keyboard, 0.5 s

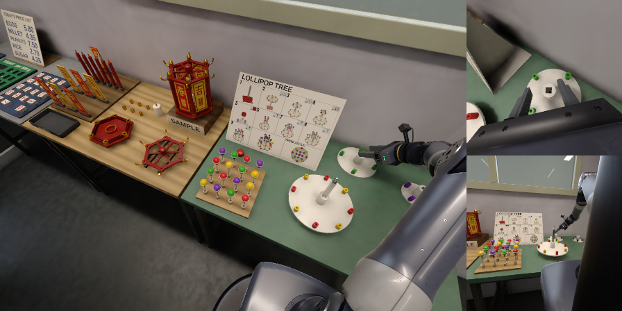R 532 668 529, -33 71 62, 88 1 47, 54. Base. Camera 757, 0 80 61, 100 0 0

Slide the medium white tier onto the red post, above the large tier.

> d1 f9 w4
